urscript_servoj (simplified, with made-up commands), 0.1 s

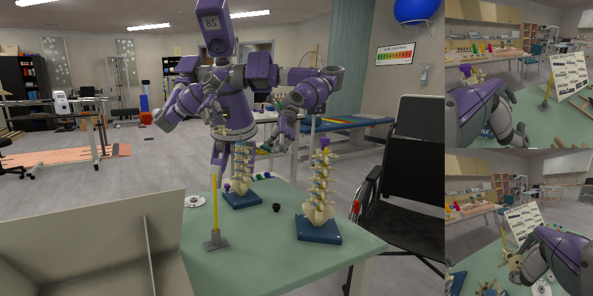R joints 71 6 -60 123 12 -106 103, 442 117 307, 20 54 -82, 94 -34 0, 22, tips 15 21 124, 15 72 125, 6 45 64, -10 43 56. L joints 47 88 -45 124 39 -36 101, 472 304 231, 28 -50 -82, -87 -49 0, 27, tips 16 -17 107, 17 -76 107, 6 -44 74, -10 -40 66. Torso joints 473. Base. Camera 1248 425 473, -90 -33 -28, -34 94 -2
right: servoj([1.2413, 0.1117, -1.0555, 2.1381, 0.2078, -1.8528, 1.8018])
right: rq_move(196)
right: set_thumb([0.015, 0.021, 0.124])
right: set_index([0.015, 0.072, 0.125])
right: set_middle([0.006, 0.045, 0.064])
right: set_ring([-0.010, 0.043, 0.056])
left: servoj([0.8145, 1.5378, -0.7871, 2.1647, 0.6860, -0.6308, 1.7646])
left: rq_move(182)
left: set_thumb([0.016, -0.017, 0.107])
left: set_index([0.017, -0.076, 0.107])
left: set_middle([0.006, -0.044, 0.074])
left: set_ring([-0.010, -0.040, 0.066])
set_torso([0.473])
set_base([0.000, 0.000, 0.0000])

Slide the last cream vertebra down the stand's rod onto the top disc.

right: servoj([1.3835, 0.0258, -1.1768, 2.0932, 0.2889, -1.8915, 1.9563])
right: rq_move(236)
right: set_thumb([0.016, 0.030, 0.123])
right: set_index([0.016, 0.064, 0.124])
left: servoj([0.8149, 1.5402, -0.7864, 2.1666, 0.6863, -0.6300, 1.7662])
left: set_thumb([0.016, -0.018, 0.106])
left: set_index([0.017, -0.075, 0.107])
set_base([0.000, 0.000, 0.0001])
